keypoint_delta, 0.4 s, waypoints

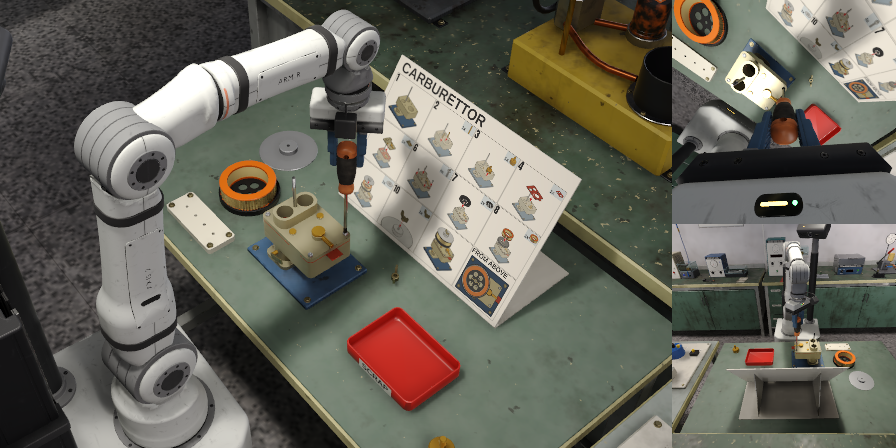R 15 1013 1086, -1 100 -1, 99 0 -10, 31. Base. Camera 1292, 0 73 68, 100 0 0

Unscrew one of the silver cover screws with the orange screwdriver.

R496502500538500479462500520 B500500500
